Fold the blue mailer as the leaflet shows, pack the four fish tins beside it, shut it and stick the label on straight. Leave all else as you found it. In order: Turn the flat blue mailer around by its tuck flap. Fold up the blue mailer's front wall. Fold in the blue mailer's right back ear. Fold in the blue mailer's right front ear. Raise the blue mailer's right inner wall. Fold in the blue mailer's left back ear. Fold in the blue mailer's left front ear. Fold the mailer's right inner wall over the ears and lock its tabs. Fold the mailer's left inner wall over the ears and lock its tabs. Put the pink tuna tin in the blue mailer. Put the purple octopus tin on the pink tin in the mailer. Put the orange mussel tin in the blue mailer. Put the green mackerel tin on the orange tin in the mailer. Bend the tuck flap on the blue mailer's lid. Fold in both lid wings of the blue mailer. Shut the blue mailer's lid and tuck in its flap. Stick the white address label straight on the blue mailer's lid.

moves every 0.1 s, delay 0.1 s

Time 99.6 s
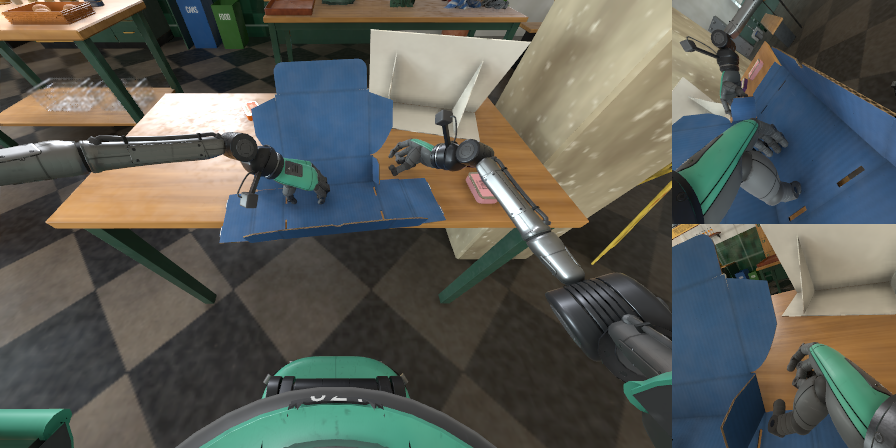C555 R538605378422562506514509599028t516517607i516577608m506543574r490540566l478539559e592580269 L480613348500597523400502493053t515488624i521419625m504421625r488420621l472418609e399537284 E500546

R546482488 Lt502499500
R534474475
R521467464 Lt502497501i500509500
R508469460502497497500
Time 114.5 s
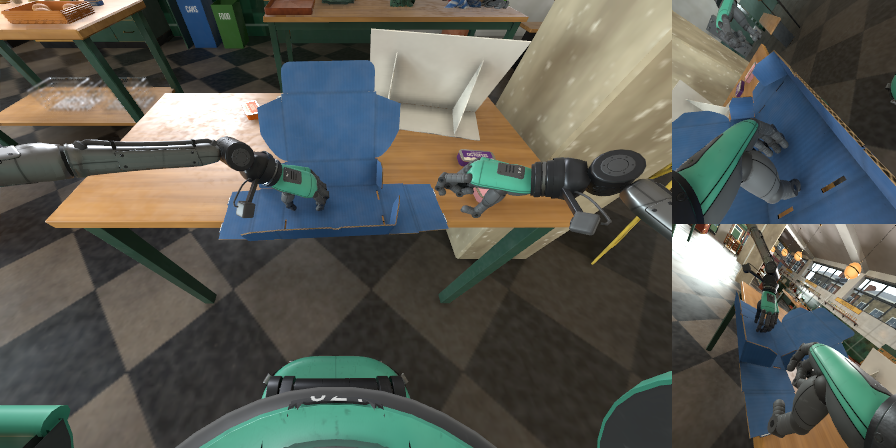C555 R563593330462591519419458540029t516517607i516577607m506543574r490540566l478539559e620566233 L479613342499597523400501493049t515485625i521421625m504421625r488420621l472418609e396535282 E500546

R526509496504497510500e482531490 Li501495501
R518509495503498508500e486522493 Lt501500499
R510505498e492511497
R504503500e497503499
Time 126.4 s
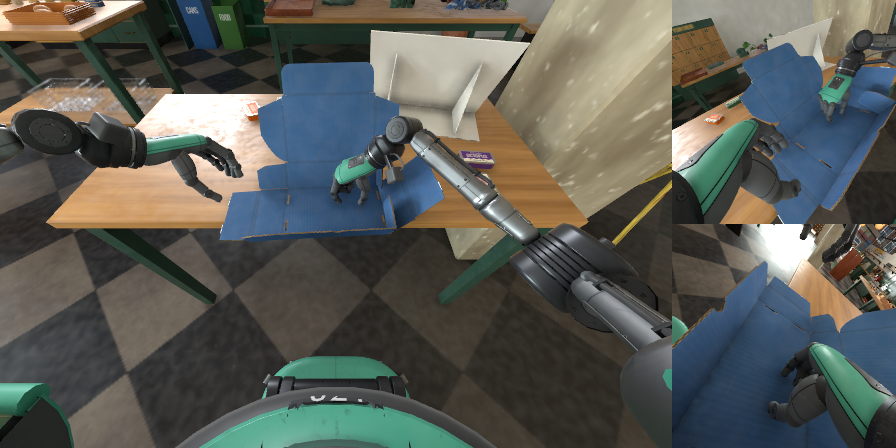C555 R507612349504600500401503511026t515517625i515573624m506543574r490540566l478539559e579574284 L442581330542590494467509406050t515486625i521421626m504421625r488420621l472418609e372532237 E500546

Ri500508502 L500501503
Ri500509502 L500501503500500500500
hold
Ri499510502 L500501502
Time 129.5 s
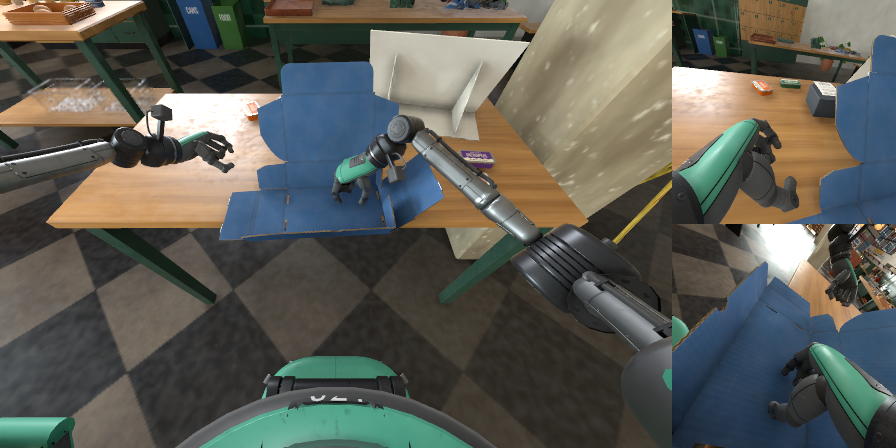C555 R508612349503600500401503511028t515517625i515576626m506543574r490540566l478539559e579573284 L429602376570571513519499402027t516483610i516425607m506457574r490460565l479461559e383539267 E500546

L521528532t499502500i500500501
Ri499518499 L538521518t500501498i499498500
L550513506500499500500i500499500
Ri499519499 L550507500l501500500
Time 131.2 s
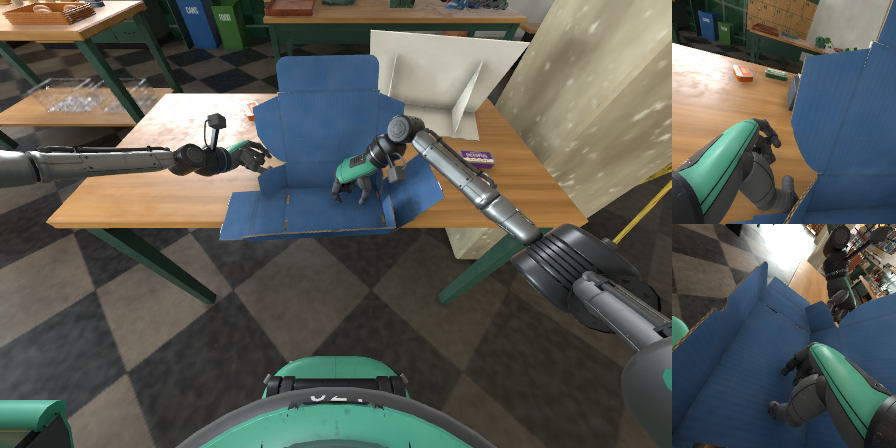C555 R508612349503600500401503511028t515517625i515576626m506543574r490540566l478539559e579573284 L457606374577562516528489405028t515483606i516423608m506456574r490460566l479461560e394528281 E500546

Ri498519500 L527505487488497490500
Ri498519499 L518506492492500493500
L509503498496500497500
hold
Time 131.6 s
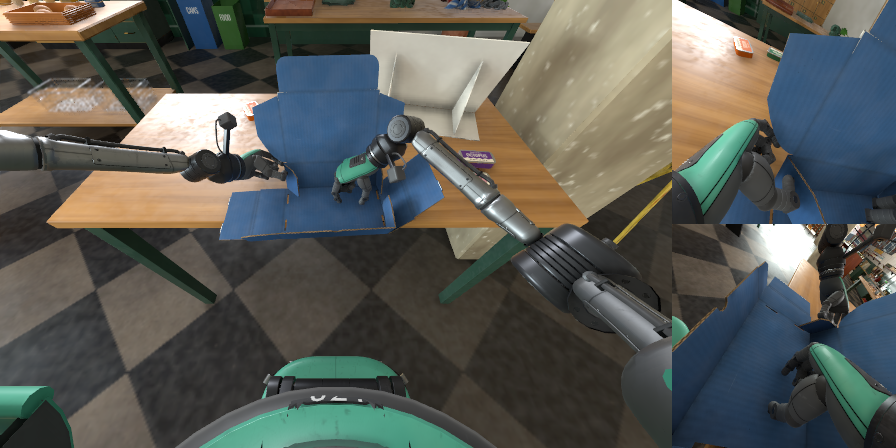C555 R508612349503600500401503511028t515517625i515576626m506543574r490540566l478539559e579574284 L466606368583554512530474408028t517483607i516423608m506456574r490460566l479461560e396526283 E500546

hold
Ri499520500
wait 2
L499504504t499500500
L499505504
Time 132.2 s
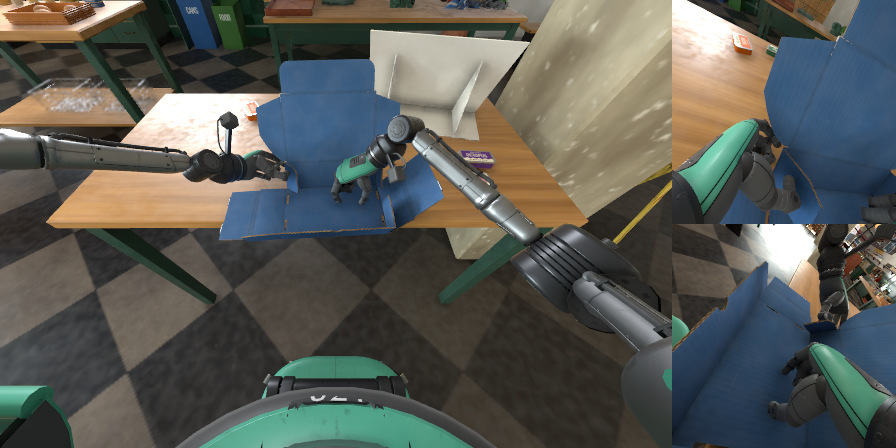C555 R508612349503600500401503511028t515517625i515577625m506543574r490540566l478539559e579573284 L466606368583554512530473409029t517483607i516423608m506456574r490460566l479461560e396526283 E500546

hold
L499503503
hold
hold
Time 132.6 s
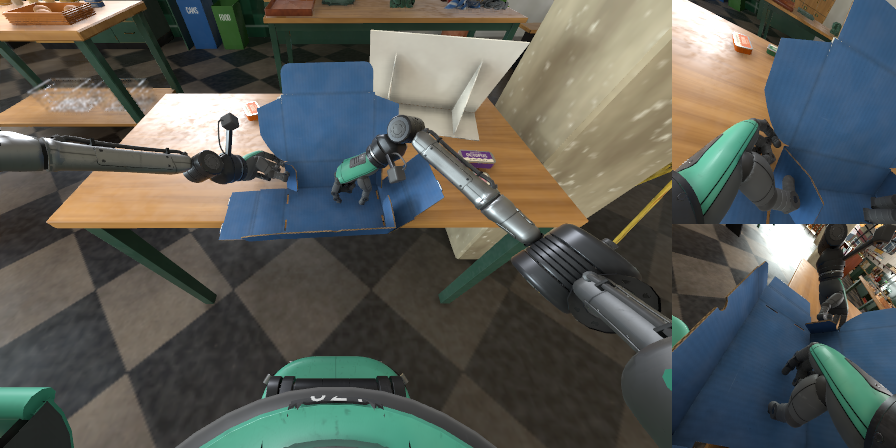C555 R508612349503600500401503511028t515517625i515577625m506543574r490540566l478539559e579573284 L466607369583554512530473409028t516483607i516423608m506456574r490460566l479461560e396527283 E500546

L503503503499501499500t500499500i500502500
L505504504499502498500t501495500i501505500
L507504504498503497500i500505500
L506504504498503497500t501496500i500505500
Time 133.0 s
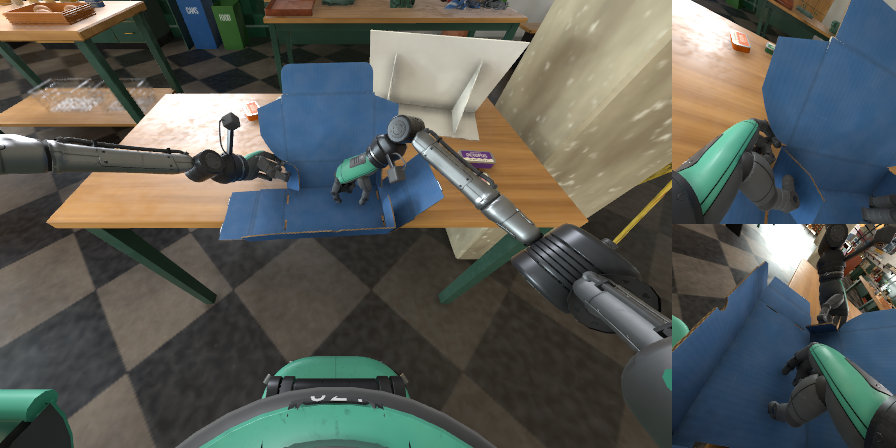C555 R508612349503600500401503511028t515517625i515577625m506543574r490540566l478539559e579573284 L467607369584553510528472408024t516481606i517426608m506456574r490460566l479461560e396531283 E500546

L507504504498503497500t500498500i500505500
L506505504498503498500i500505500
L505504503499502498500t501499500i501505500
Ri499520499 L505504502499502498500t500504500i501505500
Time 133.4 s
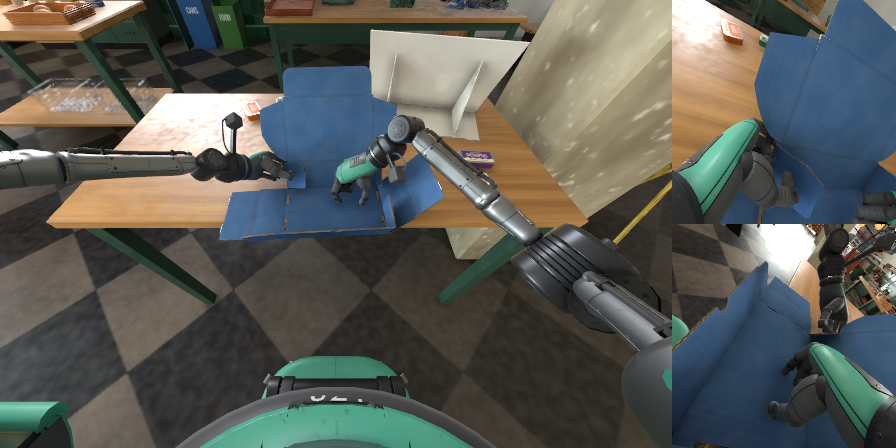C555 R508612349503600500401503511028t515517625i515576625m506543574r490540566l478539559e579573284 L470608370586550505523469408018t517477606i517432608m506456573r490460566l479461560e395536282 E500546

Ri499521499 L506504501499502497500i500503500
L506504501499503498500t500496500i500502499m500500501r500500499l500500499
L507504501499503498500t500492499i500503498m500500499r500500497l500500497
L509505501500503498500t501491499i501504498m500500497
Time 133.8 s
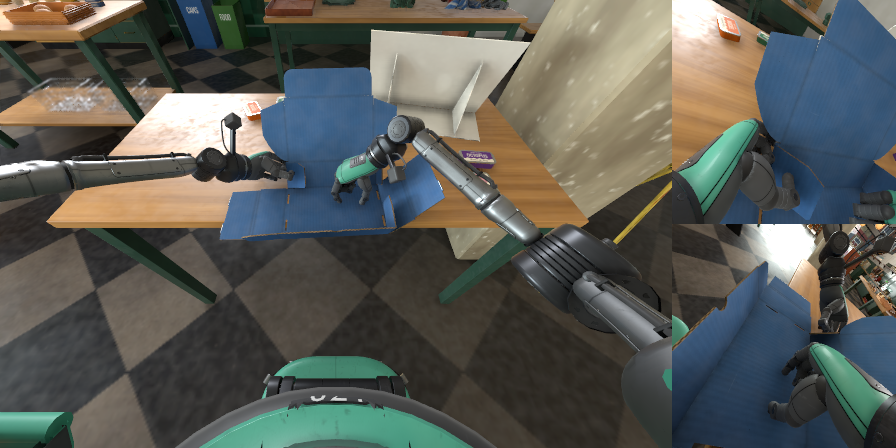C555 R508612349504600500401504511028t515517625i515576625m506543574r490540566l478539559e579573284 L470608370588548504521468408019t517480606i517435608m506456572r490460566l479461560e395540281 E500546

Ri499522500 L509505500500502497500t501493498i501506498m500500497r500500497l501500497
L509504500499502498500t501495499i501506498m500500497r500500497l501499497
L508504499499502499500t501495499i501505499
Lt501494499i501505499m500500499r500500497l500500498
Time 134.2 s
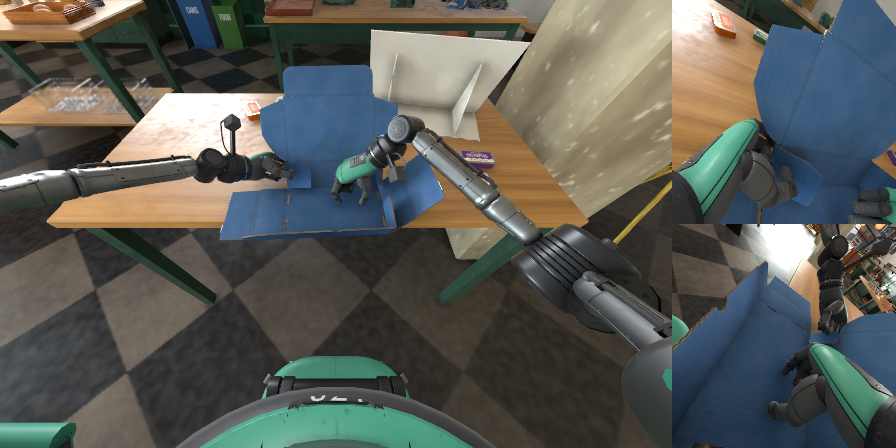C555 R508612349504600500401504511028t515517625i515576625m506543574r490540566l478539559e579573284 L471608370589545502518468407008t517471605i518439606m506456566r490460562l479461556e395544280 E500546

Lt501493498i501506499l500500498
Lt501493498i501507499m500500499r500499497l500500498
Lt501493498i501507499l500499498
Lt500494498i501506498r500499498
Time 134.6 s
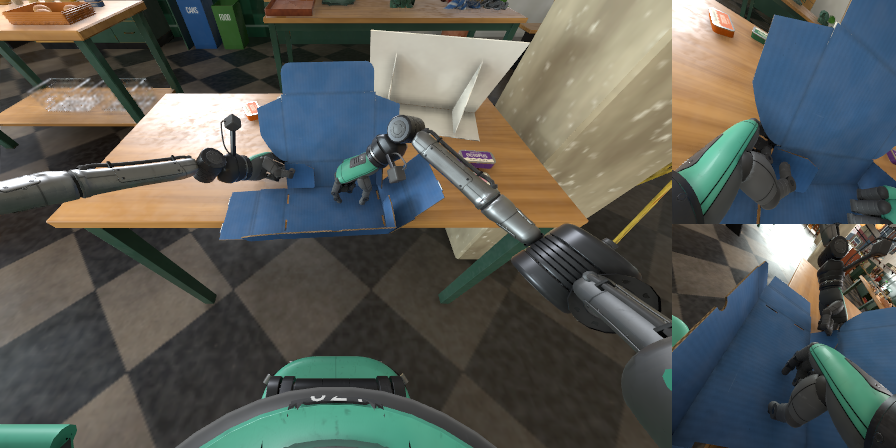C555 R508612349504600500401504511028t515517625i515576625m506543574r490540566l478539559e579573284 L471608370589545501517468407000t518465604i519445606m506455562r490460558l479460553e395544280 E500546

Lt500493498i501507498r500499499l500499499
L506504501r500499499l500499499
hold
Lr499499499
hold
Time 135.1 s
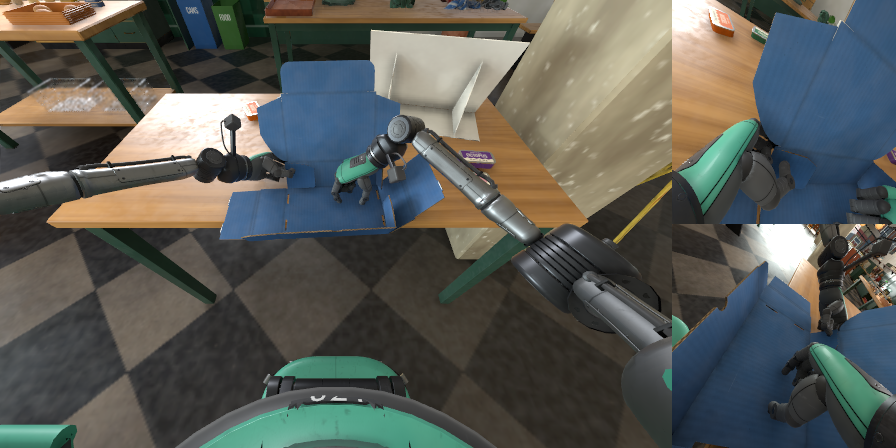C555 R508612349504600500401504511028t515517625i515576625m506543574r490540566l478539559e579573284 L471608370589545501517467407000t518464604i519445607m506455563r490458556l478458551e395544280 E500546

hold
Ri499522499 Lt500497499i500504499
Lt500501500i500501500r501500500
Li500499500
Lt500502500i500498499
Lt500503501i500498500
Lt500503500i500497500m500500501
Lt499509502i499490501m500502504r499500503l501502502
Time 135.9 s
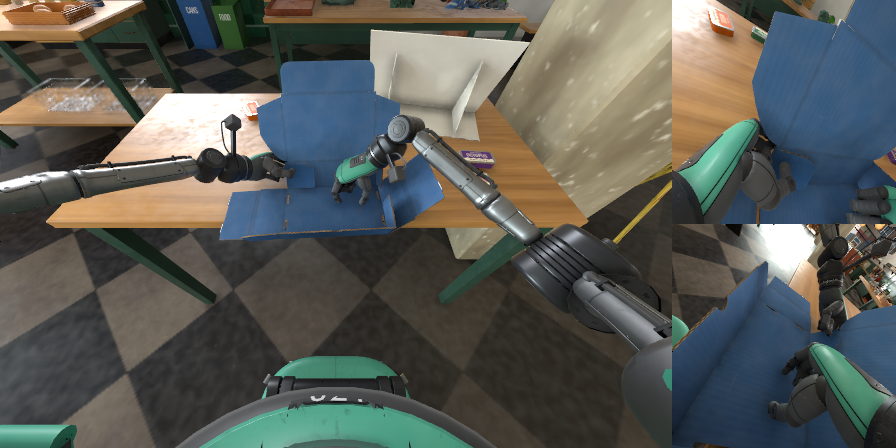C555 R508612349504600500401504511028t515517625i515577625m506543574r490540566l478539559e579573284 L471608370589545501517468407003t518467605i519443607m506455562r491458556l478458551e395544280 E500546

Lt498516501i498485501m500503507r499501504l501503503
Lt497519502i497484501m500501509r500503504l500502505
Lt496516500i498489500m500500510r500501505
Lt498509499m500499514r500500504l500500503
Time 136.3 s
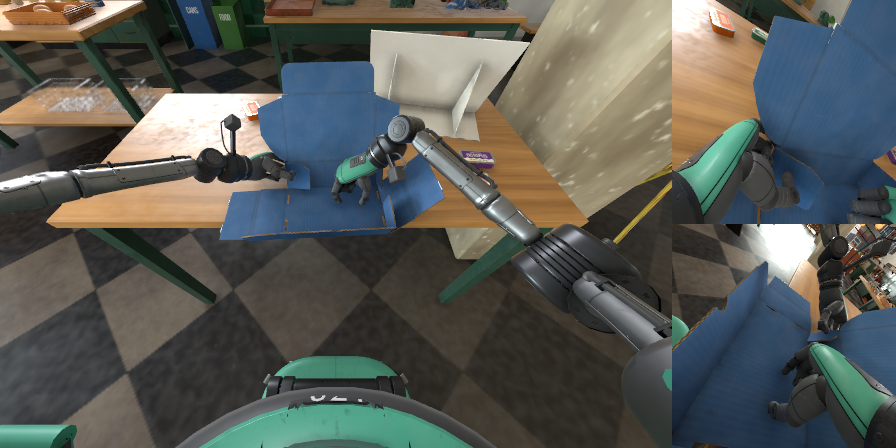C555 R508612349504600500401504511028t515517625i515576625m506543574r490540566l478539559e579573284 L471608370589545501517468407028t516484607i517426608m506457566r490460561l478461555e395544280 E500546

Lt501499499m499499513r500499503
L508503500t502495499m499499512r500500502l501500502
L507502499500499501500m499498509r500500502
L505501499500498502500l500500502
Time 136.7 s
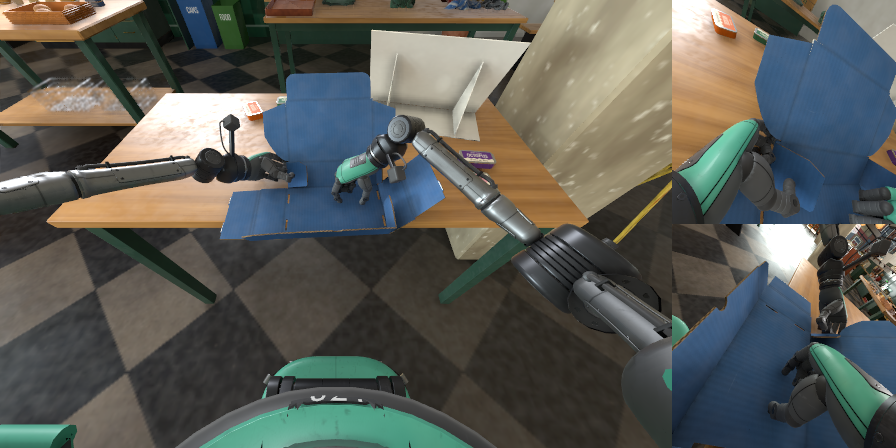C555 R508612349504600500401504511028t515517625i515576625m506543574r490540566l478539559e580573284 L470608370589545502518468407030t516485607i516423608m506456577r490460565l479461558e395543280 E500546

L503500499500498503500m500499505
L501500500501498503500m500501503
L500499501501498503500
Ri499520500 L498499501501498503500m500502501
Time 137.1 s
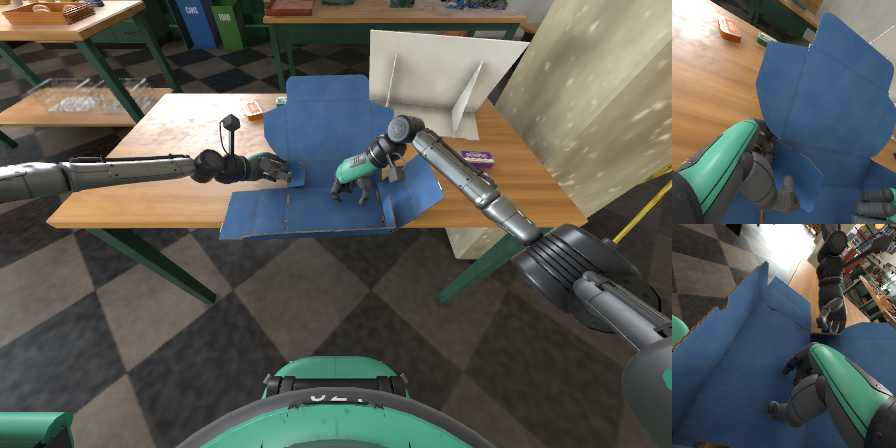C555 R508612349504600500401504511029t515517625i515577625m506543574r490540566l478539559e579573284 L469608369587549506523470407029t516484607i516423608m506456582r490459566l478461560e394537281 E500546

L496499501501497503500m500501500
L494500501501497503500m500501496
L493499502500497503500m500501495
L486499505503497505500m500500495
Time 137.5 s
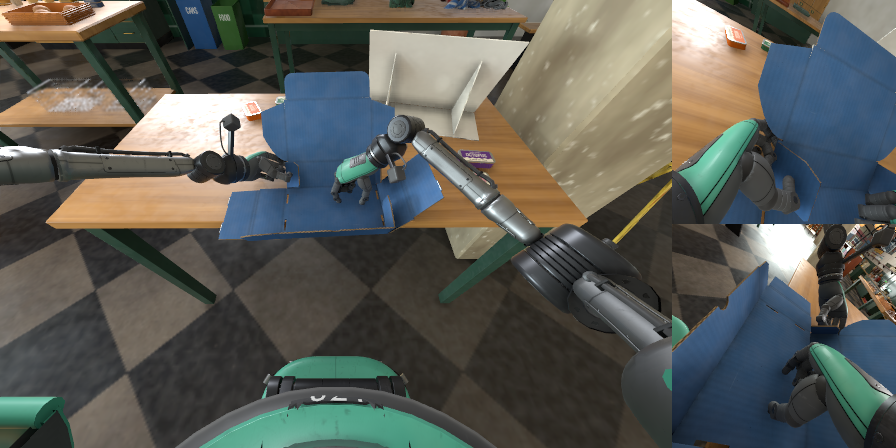C555 R508612349503600500401503511029t515517625i515578625m506543574r490540566l478539559e579573284 L467607369585552510528472408029t516484607i516423608m506457580r490459566l478461560e395530283 E500546

Ri499519500 L478498511507498508500m500499496
L474499515510503510500
L475500517510508509500
Ri499519499 L478503513507509507500
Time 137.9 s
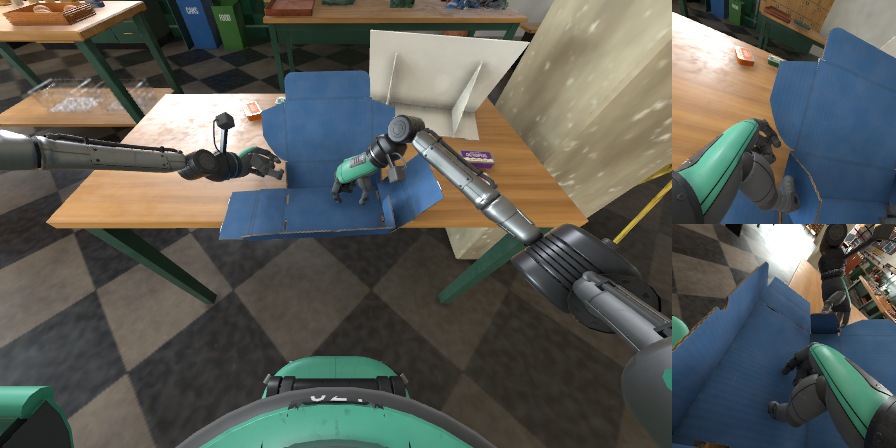C555 R508612349503600500401503511028t515517625i515577626m506543574r490540566l478539559e579573284 L459606373579560515529485406029t516484607i516423608m506456575r490459566l478461560e393531281 E500546

L484502508
L494501504
hold
hold
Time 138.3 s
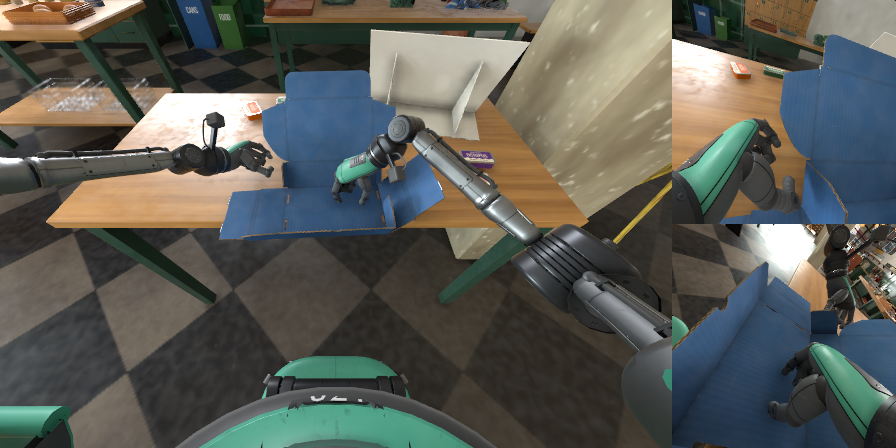C555 R508612349503600500401503511028t515517625i515576625m506543574r490540566l478539559e579573284 L455606375577563513523491403029t516484607i516423608m506456575r490459566l478461560e391537278 E500546

L477499501
L455495498
L447486488
L461477477500500500500e474488463
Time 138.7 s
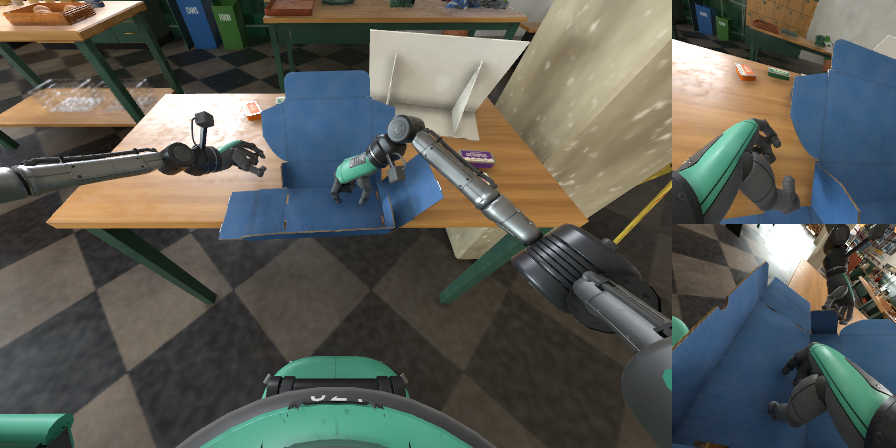C555 R508612349503600500401503511028t515517625i515577625m506543574r490540566l478539559e579573283 L444604373577563513524491403029t516484607i516423608m506456575r490459566l478461560e384540269 E500546

L477469466e475476461
L491468460500501501500
L505479461504507507500
L515493466508512514500
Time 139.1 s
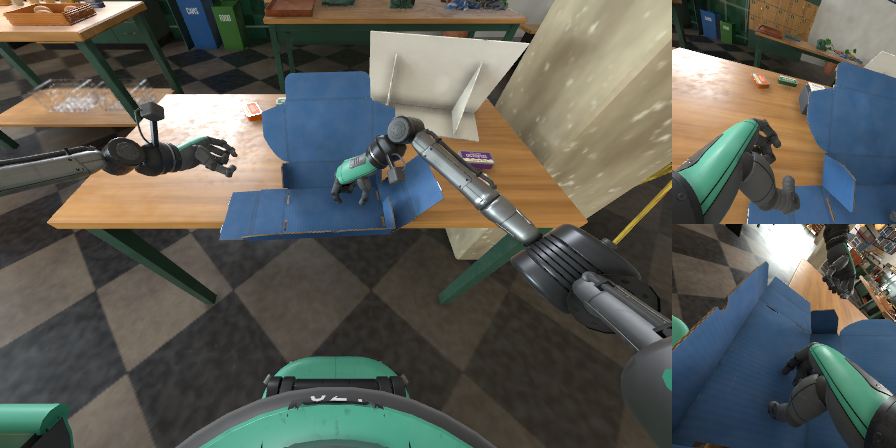C554 R508612350503600500401503511028t515517625i515577625m506543574r490540566l478539559e579574284 L436592359576564514524492403029t516484607i516423608m506456575r490459566l478461560e375532254 E500546

L521501469510515518500
L523502469511516518500
L523503468511516518500
L522504468511516519500
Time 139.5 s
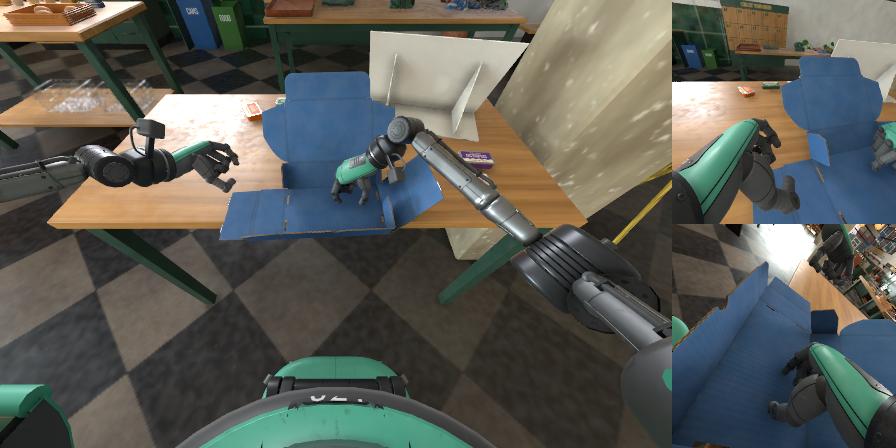C554 R508612349503600500401503511028t515517625i515577625m506543574r490540566l478539559e579574284 L443592346561579510503511401029t516484607i516423608m506456575r490459566l478461560e373531247 E500546

Ri499520500 L521503469511516519500
L521503469511515519500
L521503469511515519500
L521503470511515518500
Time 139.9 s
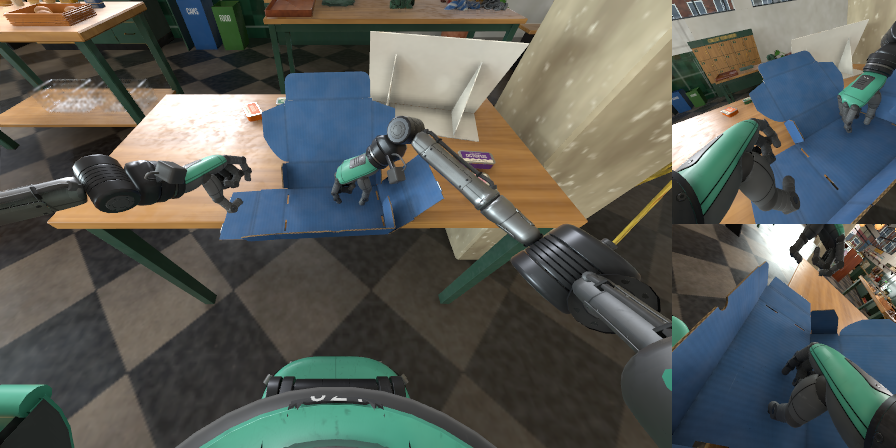C554 R508612350503600500401503511028t515517625i515577626m506543574r490540566l478539559e579574284 L451593332540590513478524405029t516484607i516423608m506456575r490459566l478461560e372533242 E500546

L520505474511516518500
L519509478511515518500
L515524481508512514500
L511538484505508509500
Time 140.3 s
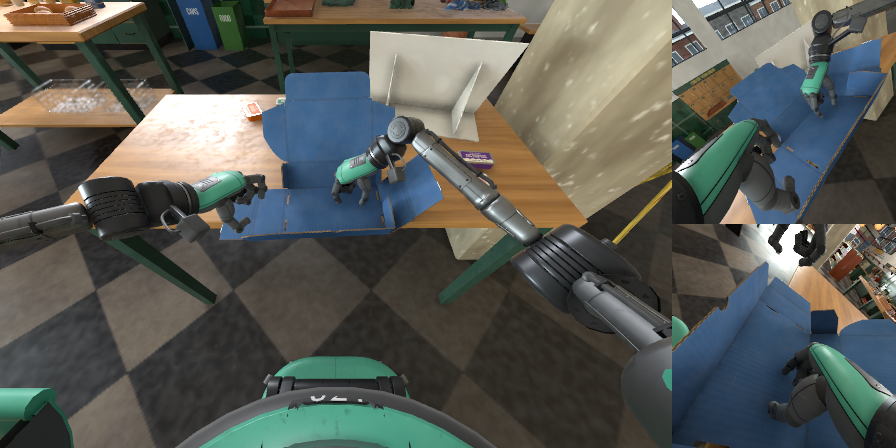C554 R508612350503600500401503511028t515517625i515577626m506543574r490540566l478539559e579574284 L459595322520595522453530417029t516484607i516423608m506456575r490459566l478461560e372534242 E500546

L505540489502504504500
L501530496
Ri500519499 L494515512501499499500
L489497525502499498500
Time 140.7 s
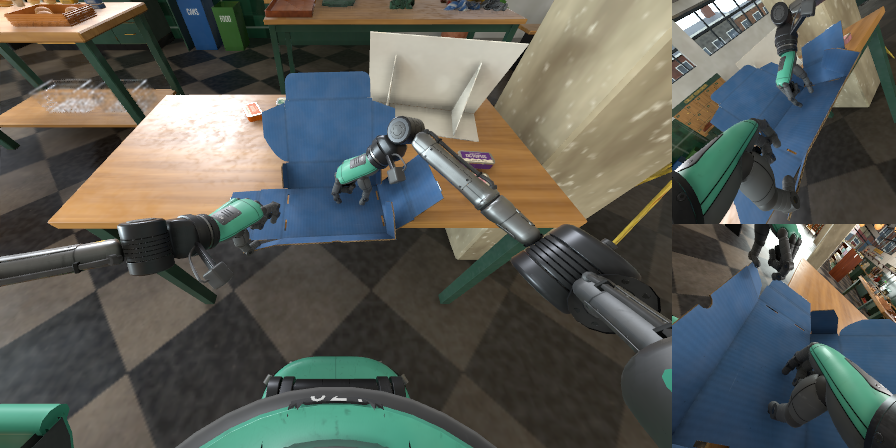C554 R508612350503600500401503511029t515517625i515577626m506543574r490540566l478539559e579574284 L461608317516596524447529420029t516483607i516423608m506456575r490459566l478461560e373537246 E500546

L492487534504499497500
L501485534504499497500
L512486532504500497500
Ri500518499 L519488529503501498500e510495529
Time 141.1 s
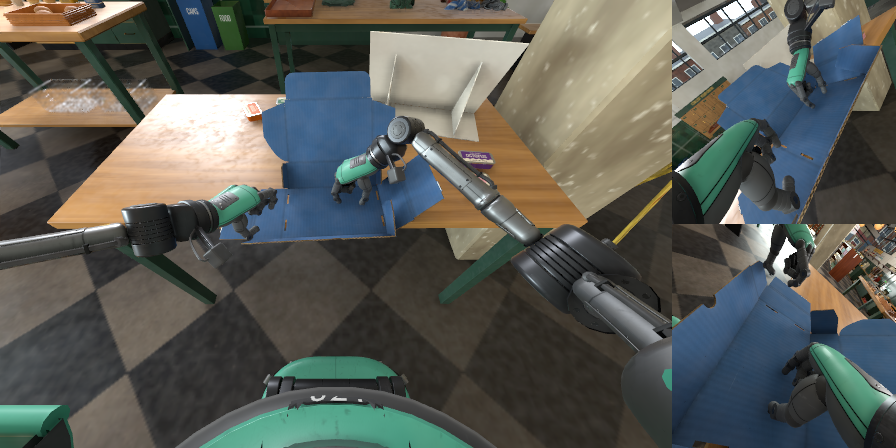C554 R508612350503600500401503511029t515517625i515577625m506543574r490540566l478539559e579574284 L459603329519594529449535421029t516483607i516423608m506456575r490459566l478461560e375536251 E500546

L526492523501502499500e513494533
Ri499518499 L530494518500504500500e517493535
Ri499518500 L533499508496507503500e518488534
L532504499492511506500
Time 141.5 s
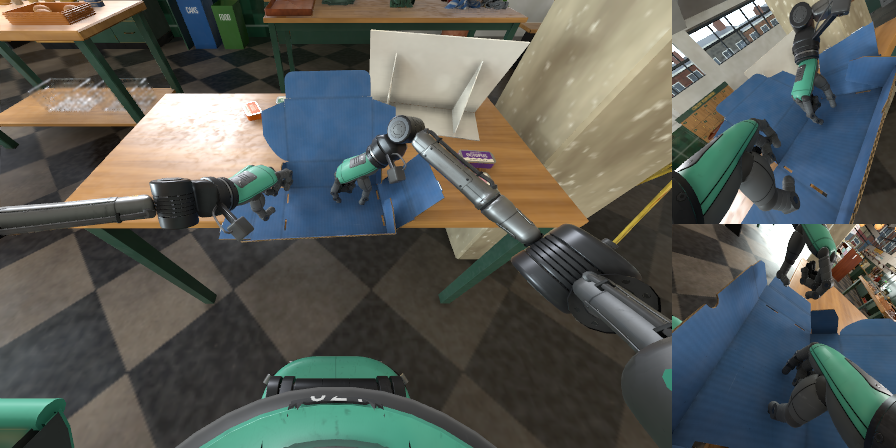C555 R508612349503600500401503511029t515517625i515577624m506543574r490540566l478539559e579573283 L470599337521593530446536424029t516483607i516423608m506456575r490459566l478461560e381532264 E500546

L529507492490513509500
Ri499518501 L525509490490513509500e525473529
L521509487490513509500e524476524
L518511485490513510500e523480521
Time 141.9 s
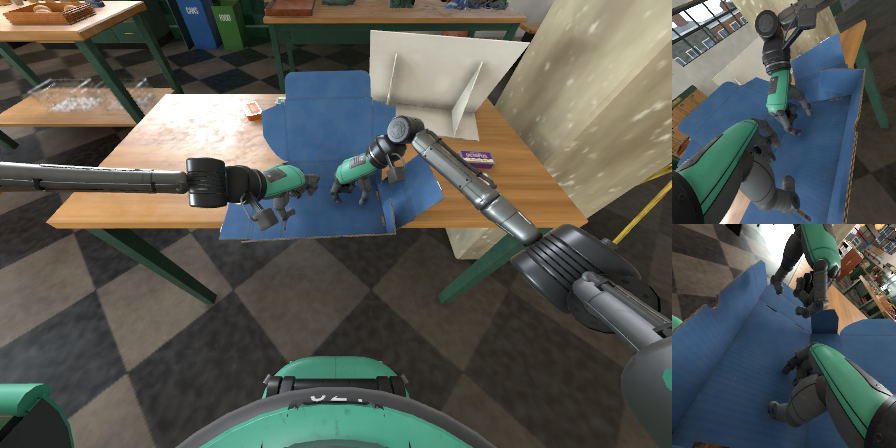C555 R508612349503600500401503511029t515517625i515577625m506543574r490540566l478539559e579574284 L480602333515598516432522430029t516483607i516423608m506456575r490459566l478461560e388524274 E500546

L517514481491512511500e521490519
Ri500518500 L515517478491510510500e519500517
L509513485494506507500e510504510
L503506495e504502504
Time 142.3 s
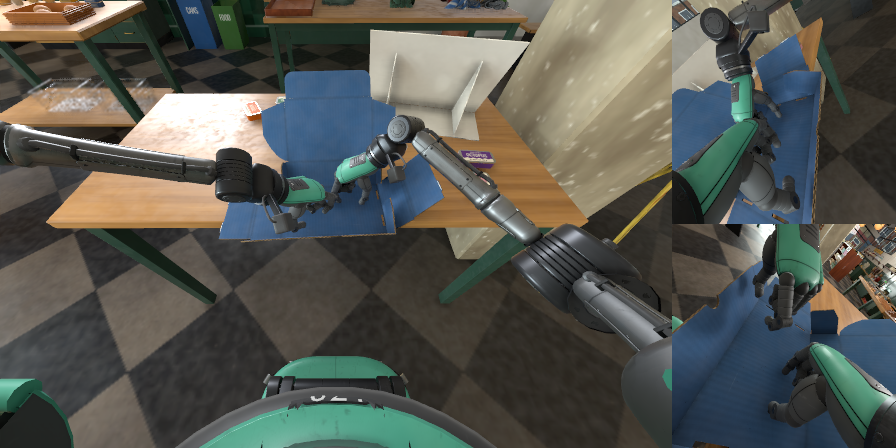C555 R508611349503600500401503511028t515517625i515577625m506543574r490540566l478539559e579574284 L487607323501600501419501441029t516483607i516423608m506456575r490459566l478461560e397520283 E500546

Le502499501
hold
Ri499517500
hold
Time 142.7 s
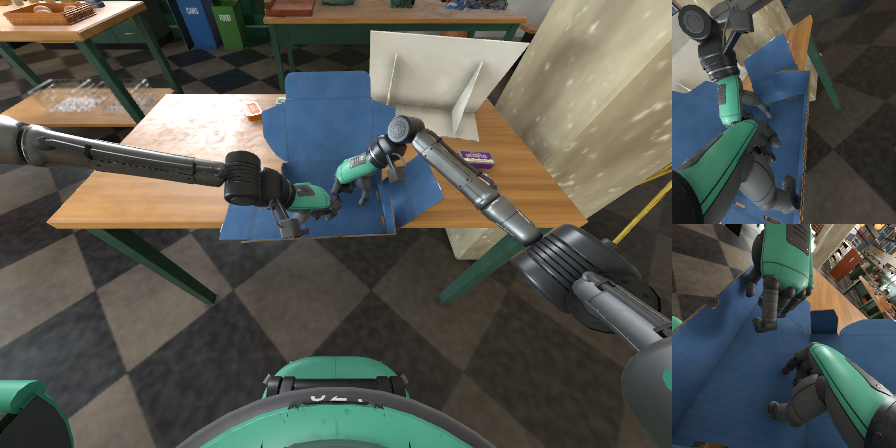C554 R508612350503600500401503511029t515517625i515577625m506543574r490540566l478539559e579574284 L488608323499600500418500442029t516483607i516423608m506456575r490459566l478461560e398520283 E500546

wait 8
L500501502
hold
hold
L499501502
hold
L495497508501498497500
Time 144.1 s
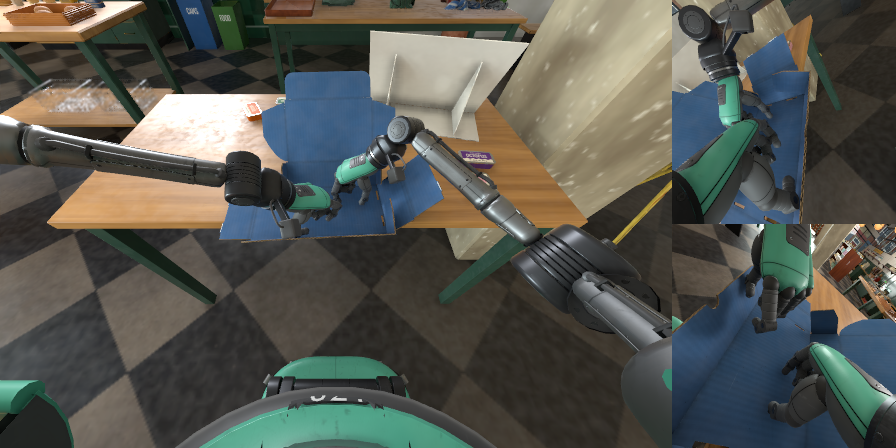C554 R508612350503600500401503511028t515517625i515577625m506543574r490540566l478539559e579574284 L488608323499600500419500442029t516483607i516423608m506456575r490459566l478461560e398520283 E500546

L488490519505494493500
L482485525508490489500
L480486525509488488500
Ri500517500 L478489521509487489500
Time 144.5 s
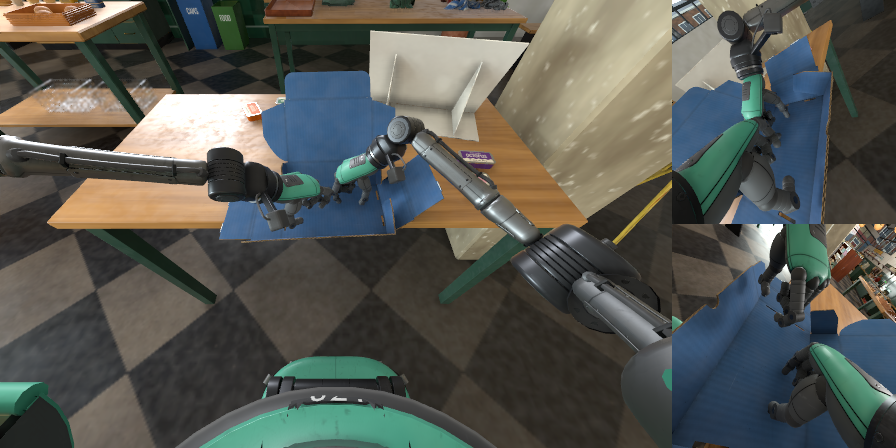C554 R508612350503600500401503511028t515517625i515577625m506543574r490540566l478539559e579574284 L483603331511599510427515434029t516483607i516423608m506456575r490459566l478461560e390525276 E500546

L476489518510486490500
L471486513510486491500
L465482508509487492500
L461478502507489494500
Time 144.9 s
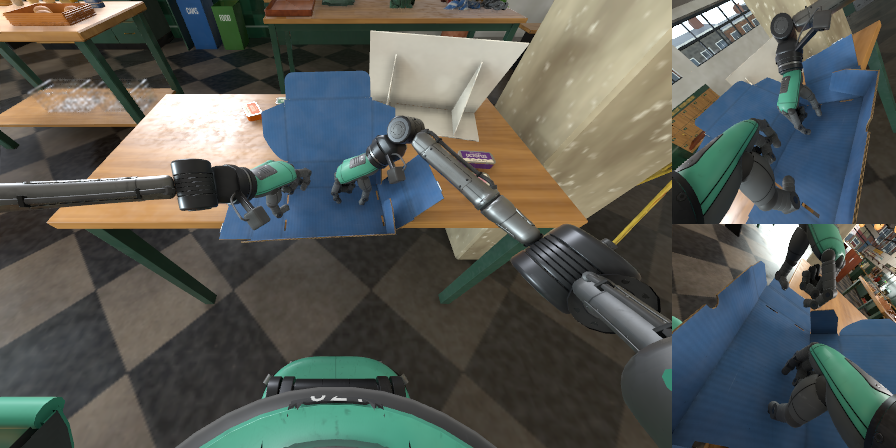C555 R508612349503600500401503511028t515517625i515577625m506543574r490540566l478539559e579574283 L472596336520594526443533425029t516483607i516423608m506456575r490459566l478461560e380533263 E500546

L460476494504492497500
Ri499516500 L474481483501499500500
L500493473497508502500
L521504467495516503500
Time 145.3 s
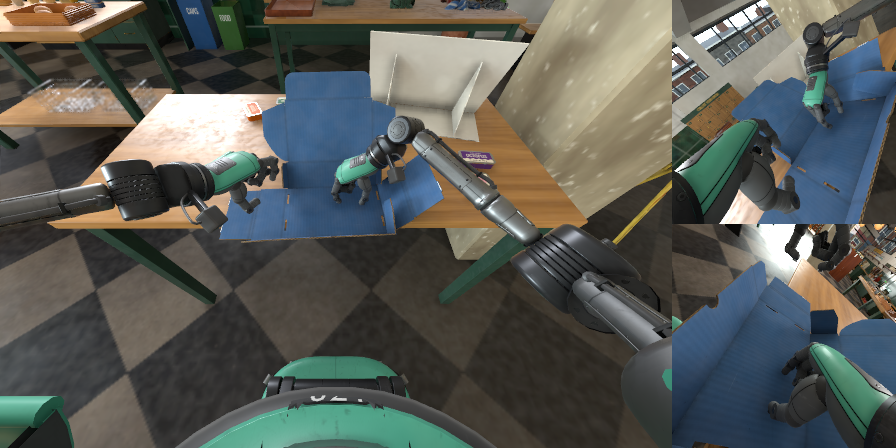C554 R508612350503600500401503511028t515517625i515577625m506543574r490540566l478539559e579574284 L462588331520593531447537423029t516483607i516423608m506456575r490459566l478461560e374533250 E500546

L529508465495518504500
L529507467496518504500e504493511
L529507472495518504500
L524515478496516503500
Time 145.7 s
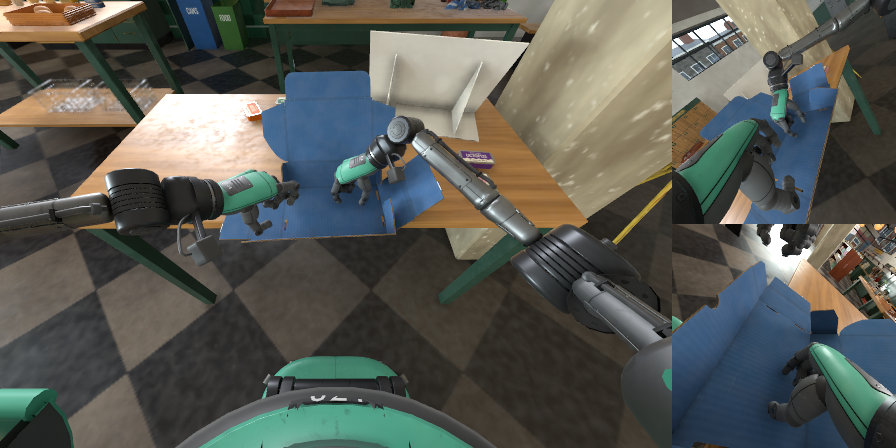C554 R508612350503600500401503511028t515517625i515577625m506543574r490540566l478539559e579574284 L474591315521596519427529439029t516483607i516423608m506456575r490459566l478461560e375530252 E500546

L516530481497511502500
L507542491498505501500
L501543509
L499531522
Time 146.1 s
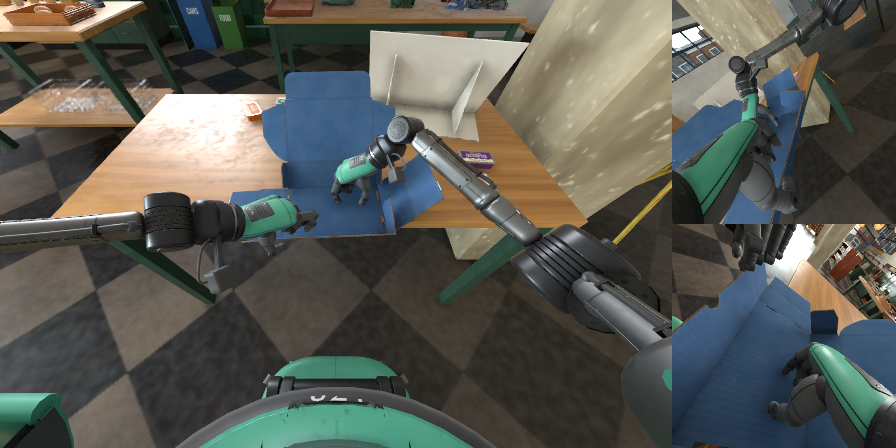C554 R508612350503600500401503511028t515517625i515577625m506543574r490540566l478539559e579574284 L479604311521597515420526445029t516483607i516423608m506456575r490459566l478461560e377534259 E500546

Ri500517500 L498510526
Ri500517500 L498494525e507487513
L498489525
L495491513
